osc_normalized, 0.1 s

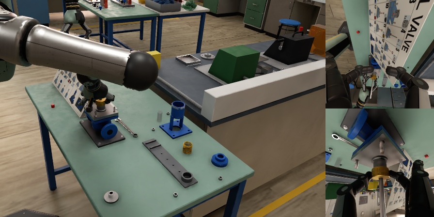R 433 -8 156, 39 49 -78, -79 62 0, 34, tips 0 -25 144, 23 84 143, 0 26 146, -23 80 144. L 464 301 302, 0 -25 -97, 100 0 0, 24, tips 0 22 129, 23 -102 130, 0 -20 131, -23 -102 130. Base. Camera -8 -1040 778, 51 70 -50, 83 -56 7

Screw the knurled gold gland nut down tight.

[0.000, 0.000, 0.000, -0.005, -0.005, -0.114, 0.71, 0.000, 0.000, 0.000, 0.000, 0.000, 0.000, 0.000, 0.000, 0.000, 0.000, 0.000, 0.000, 0.000, 0.000, 0.000, 0.000, 0.000, 0.000, 0.61, 0.000, 0.000, 0.000, 0.000, 0.000, 0.000, 0.000, 0.000, 0.000, 0.000, 0.000, 0.000, 0.000, 0.000, 0.000]
